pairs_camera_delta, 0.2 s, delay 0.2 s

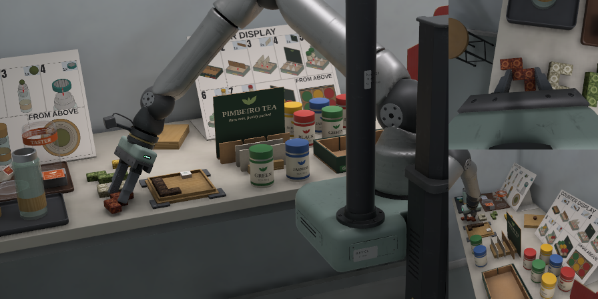R -238 99 1688, -40 91 7, -49 -28 83, 48. Camera 692, -6 -94 -35

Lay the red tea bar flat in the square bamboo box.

position x=+62 y=-46 z=+25 rotation rx=+0.5 ry=+5.8 rz=+2.2 grip=-10
